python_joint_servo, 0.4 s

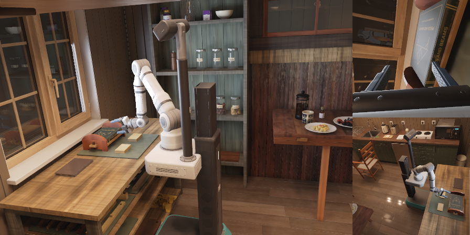R joints 34 41 136 -34 -73 76, 565 -197 152, 97 -1 -24, -24 -27 -93, 84. Torso joints 487. Base. Camera -544 1522 839, 34 -89 -31, -94 -33 -7
arm.servo_j([0.594, 0.715, 2.373, -0.595, -1.280, 1.329])
arm.gripper.move(0.084)
torso.move(0.487)
base.move(0.000, 0.000, 0.000)

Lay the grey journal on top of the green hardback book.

arm.servo_j([0.428, 0.609, 2.420, -0.375, -1.142, 1.042])
arm.gripper.move(0.087)
